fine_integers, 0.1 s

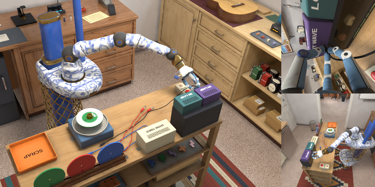R 723 443 181, 86 4 -50, -48 41 -78, 7, tips 0 -19 147, 8 2 146, -7 2 146. Base. Camera 1576 -861 1385, -55 53 -64, 67 74 5
72282,44289,18069,-12015,18017,-6393,697,0,-1865,14670,826,210,14629,-712,154,14584,0,0,0

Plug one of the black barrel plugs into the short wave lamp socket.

72523,44367,17884,-12007,18019,-6405,1381,0,-1861,14672,-1248,-133,13451,1434,101,13409,-4,1,-1
